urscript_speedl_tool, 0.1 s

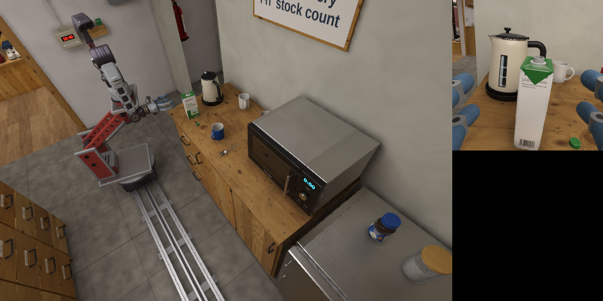R -476 906 1270, 84 1 53, 53 -13 -84, 105, tips 18 -61 147, 18 61 147, -18 61 147, -18 -61 146. Base. Camera 1978, -7 75 65, 100 9 0

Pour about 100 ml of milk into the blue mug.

speedl(in_tool([-0.036, -0.008, -0.010, -0.32, 0.00, 0.34]), a=5)
rq_move(41)
set_thumb([0.000, 0.000, 0.000])
set_index([0.000, 0.000, 0.000])
set_middle([0.000, 0.000, 0.000])
set_ring([0.000, 0.000, 0.000])
set_base([0.000, 0.000, 0.00])
